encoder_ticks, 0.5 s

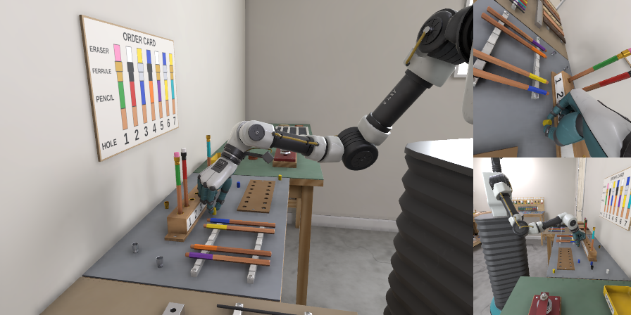R joints 14 28 92 41 -69 -41, 515 -364 901, 13 -17 -98, 79 61 0, 2, tips 15 34 124, 16 58 126, 7 44 74, -10 40 66, -21 39 60. Torso joints 439. Base. Camera 612 414 1254, -20 -95 -26, -98 21 -1
2210,2361,3091,2520,1259,1578,2,15,34,124,16,58,126,7,44,74,-10,40,66,-21,39,60,439,0,0,2048

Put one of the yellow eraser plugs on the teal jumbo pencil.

2216,2389,3131,2538,1225,1609,1,15,35,123,17,55,126,7,44,71,-10,41,63,-21,40,57,439,0,0,2048
